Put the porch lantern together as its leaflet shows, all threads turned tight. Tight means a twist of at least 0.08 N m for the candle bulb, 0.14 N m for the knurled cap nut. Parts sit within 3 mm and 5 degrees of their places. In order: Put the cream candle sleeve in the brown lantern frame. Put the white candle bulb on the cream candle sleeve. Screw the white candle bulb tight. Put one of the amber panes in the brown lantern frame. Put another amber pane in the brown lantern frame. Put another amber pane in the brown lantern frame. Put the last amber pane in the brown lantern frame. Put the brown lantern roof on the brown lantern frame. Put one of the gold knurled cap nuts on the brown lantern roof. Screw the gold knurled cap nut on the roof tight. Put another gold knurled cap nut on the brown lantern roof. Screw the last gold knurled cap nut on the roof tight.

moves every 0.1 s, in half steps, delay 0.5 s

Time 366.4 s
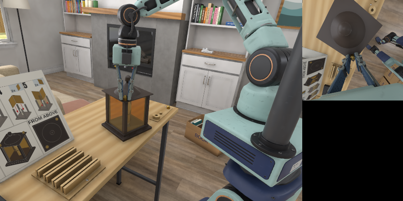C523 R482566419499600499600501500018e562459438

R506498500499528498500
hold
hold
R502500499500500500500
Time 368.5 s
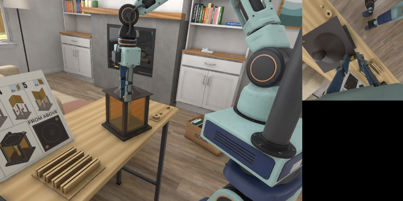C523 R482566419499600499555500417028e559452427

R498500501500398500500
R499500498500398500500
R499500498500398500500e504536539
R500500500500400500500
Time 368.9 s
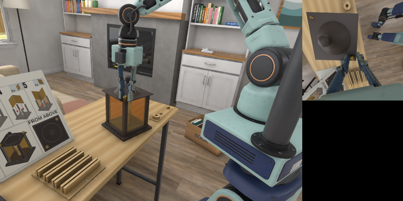C523 R483566419500600499592500461028e560454432

R501500502500400500500
R500500500502398499500
R498502501502400499500e500540530
R500502500500400500500
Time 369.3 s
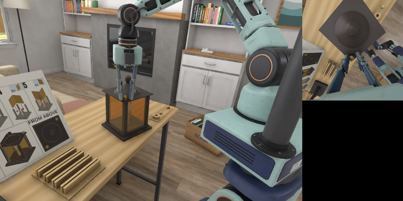C523 R483566419500600499592501538028e562461440

R500500500500398500500
R499500498500398500500e498538524
R499500498500398500500
R498500501502400499500
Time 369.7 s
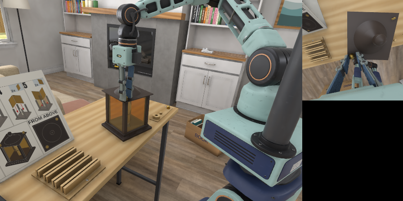C523 R483566419500600499539501592028e562469447

R500500500502400499500e496536518
R499502498500400500500
R501502502500400500500
R500500500502398499500e494534513
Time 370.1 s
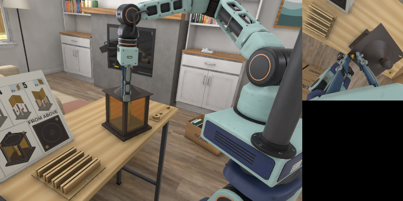C523 R483566419500600499463501593028e563477453

R499500498502400499500
R500502500501398497500e493534511
R500500500499398498500
R500500500500398500500
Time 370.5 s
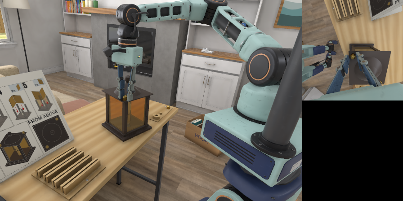C523 R483566419499600499409500540028e562485458

R500500500502398499500e496528508
R500500500502398499500
R497500499500404500500
R500500500500440500500e497516503
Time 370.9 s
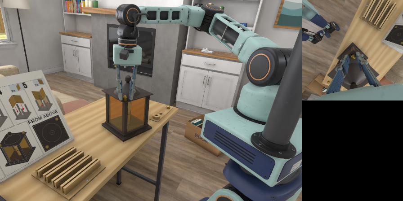C523 R483566419500600499406500465028e561492460

R500500500500478500500
hold
R500500500502500499472
hold
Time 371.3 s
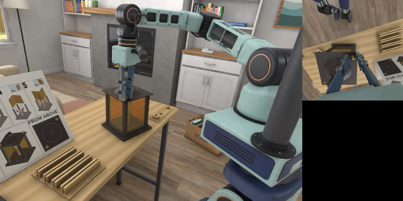C523 R483566419500600499458499409028e561498462

hold
hold
hold
hold
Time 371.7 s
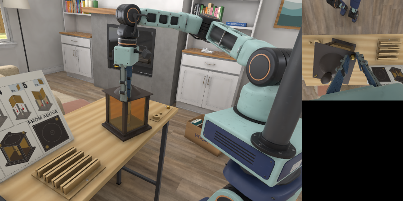C523 R483566419500600499476499403028e560501462

R501500502500506500500
R501500502500538500500
R501500502498574501500e503484497
R501500502498592501500
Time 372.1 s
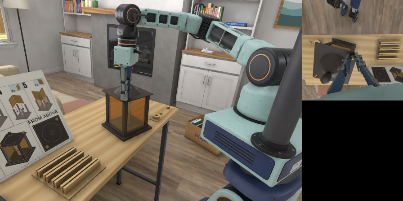C523 R483566419500600499476499403017e560500462

R501500502498596501500
R503500501500596500500e504478494
R503500501500596500500
R503500503500596500500
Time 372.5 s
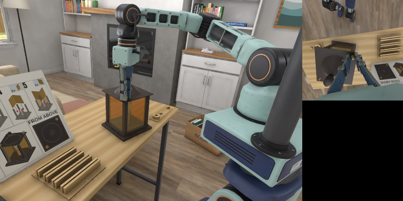C523 R483566419500600499457499410017e560499462

R503500503500598500500
R503500503500598500500e505474492
R503500503500596500500
R503500503500596500500
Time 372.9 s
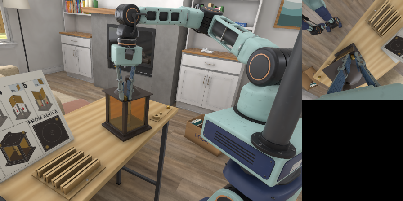C523 R483566419500600499408499461017e561494461

R505500502500598500500
R505500502500598500500e503468484
R505500502499598498500
R505500502499598498500
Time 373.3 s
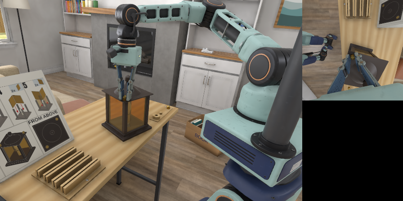C523 R482566419500600499405500532017e562488459

R505500502499596498500
R507500502499598498500e501466478
R507500502501592497500
R507500502501560497500
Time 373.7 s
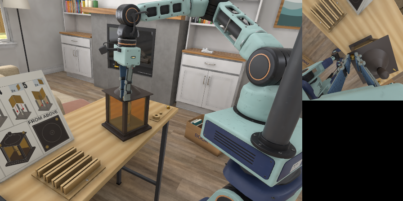C523 R482566419499600499452501588017e563481456

R507500502501524497500
hold
hold
R507500502499512498500
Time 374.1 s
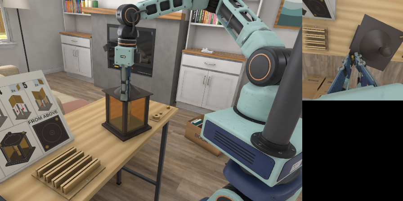C523 R482566419499600499522502597017e563473451

R507500502499524498500
R506500500501528497500
R506500500501530497500
R506500500499530498500
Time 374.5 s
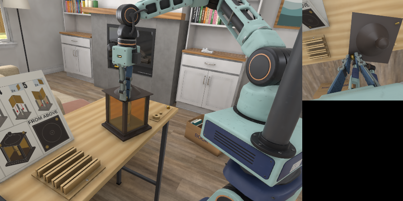C523 R482566419499600499540501592017e562470449

R507500502499528498500e500494496
R506500500499528498500
R506500500499530498500
R506500500500530500500
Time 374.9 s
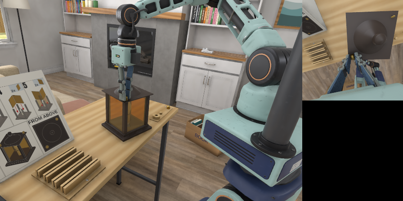C523 R482566419499600499555501584017e562469447

R506500500500528500500
R506500500499528498500
R506500500499530498500
R506500500501530497500
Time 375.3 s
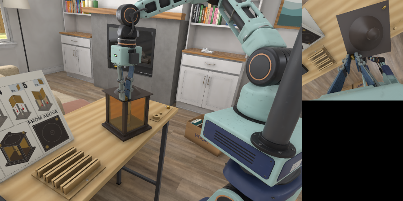C523 R482566419499600499572501570017e562467446

R506500500501530497500
R506500500499530498500
R506500500499528498500e500496496
R506500500499522498500
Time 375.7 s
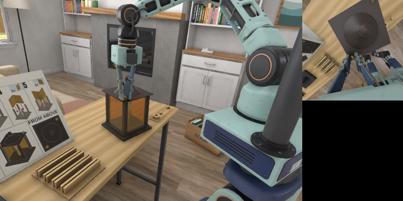C523 R482566419499600499585502553017e562464444

R506500500499514498500
R506500500499512498500
R506500500499512498500
R506500500499510498500
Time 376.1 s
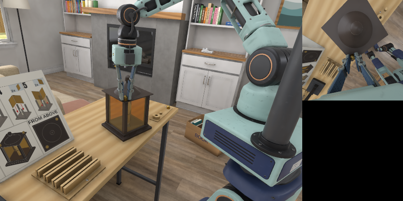C523 R482566419499600499594501533017e562462441

R506500500499510498500
R502500499500498500500
hold
hold
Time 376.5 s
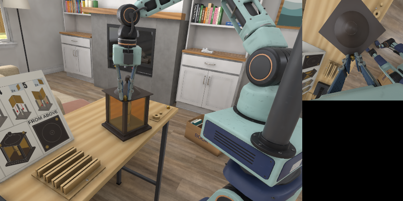C523 R482566419499600499597501523017e562461441

hold
hold
R502500499500508500500
R502500499500516500500
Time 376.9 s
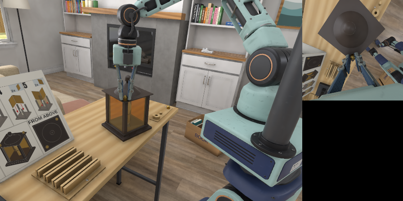C523 R482566419499600499598502521017e562461440

R502500499500520500500
R502500499500520500500
R502500499500520500500
R502500499500520500500
R500500500500514500500
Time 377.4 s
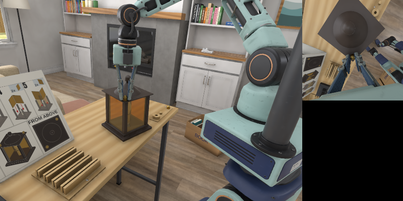C523 R482566419499600499598502517017e562461440

hold
hold
R501500502499502498517
hold
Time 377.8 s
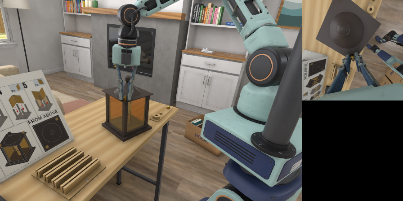C523 R482566419498600499600502504017e561459438

hold
hold
R499496498
R499482498
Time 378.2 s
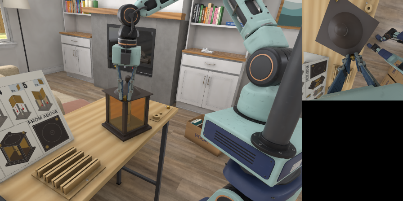C523 R482566419498600499600502500017e561459438

R500466500
R503450503500498500500
R508440505500494500500
R521444518500484500500e540486500
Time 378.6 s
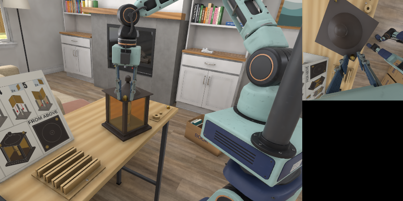C523 R482566419499600499600501500034e561459438

R537458531500472500500e552494513
R556482548499456498500
R570504557499444498500
R576518561499440498500
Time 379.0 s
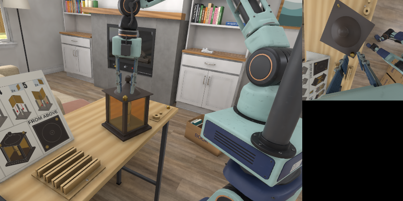C523 R483557419499600499600501501034e564456436

R579522563499440498500e578530539
R572524563501442497500e574536539
R569528566501442497500e571540536
R566532569499442498500e566546533
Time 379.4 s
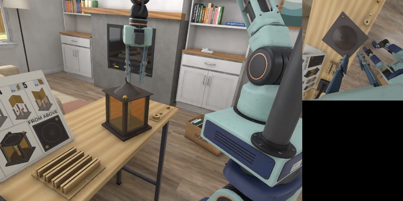C523 R492550427499600499596501527034e575454438

R561536573499444498500e560550531
R554542576501446497500e552552530
R546546579502448499500
R540550579502452499500
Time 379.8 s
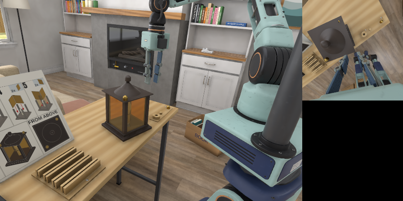C523 R509555442499600499575501567034e593460446

R533552577502454499500
R527556579502456499500
R525558580502458499500
R525558578502458499500e511560524
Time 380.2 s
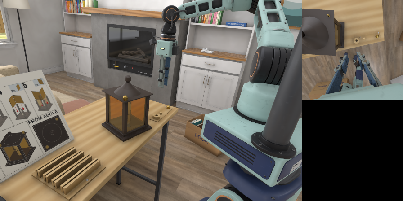C523 R522563458500600498540502592034e606471453

R523558579502458499500
R522554577502460499500
R520552571502464499500
R516550554502472499500
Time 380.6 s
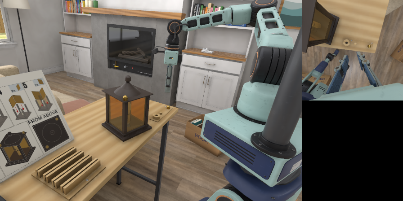C523 R529575476500600498507502600034e613483458

R511548534502482499500
R504536516503492501500
R500524504
R499512498
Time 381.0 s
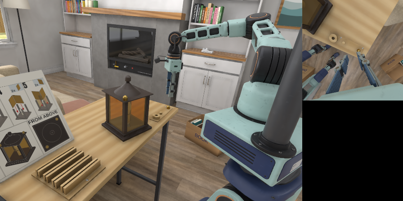C523 R534588493500600498476502597034e614496463

R499506498500500500500
R500504500
hold
hold
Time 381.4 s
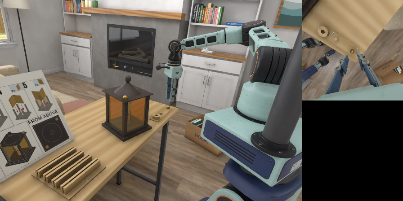C523 R536597500500600499465501594034e613503465

hold
hold
R497512499e499514503
R495526498
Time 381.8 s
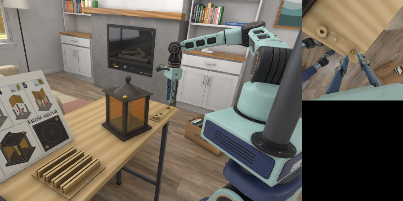C523 R536599499500600499465501594034e613504465

R495534498
R497534497
R499530498
R500522500
R500512500
hold
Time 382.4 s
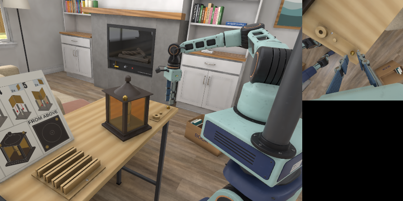C523 R535602499500600499465501594034e613506466

hold
hold
R500502500
R500506500
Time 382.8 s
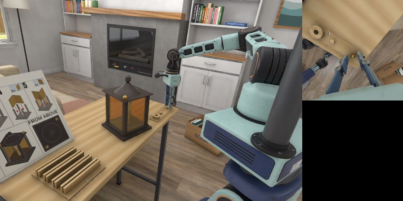C523 R535608499500600499465501594034e612510467

R500510500
R500512500
R500512500
R500500500
hold
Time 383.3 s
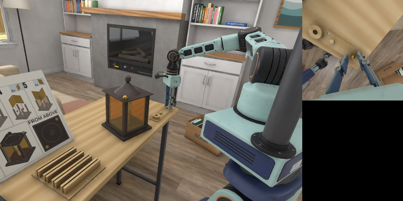C523 R535609499500600499465501594034e612510467

hold
hold
hold
hold
